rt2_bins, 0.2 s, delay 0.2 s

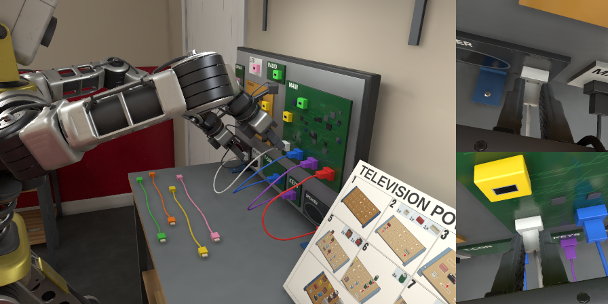R 621 -161 211, 69 -9 -72, -14 -99 -1, 17. L 678 99 86, 65 -14 -75, -20 -98 1, 17. Base. Camera 21 -874 524, 50 79 -35, 85 -53 1

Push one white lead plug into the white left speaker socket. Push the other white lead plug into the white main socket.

0 128 128 128 128 128 128 255 128 128 128 128 128 128 181 128 128 128
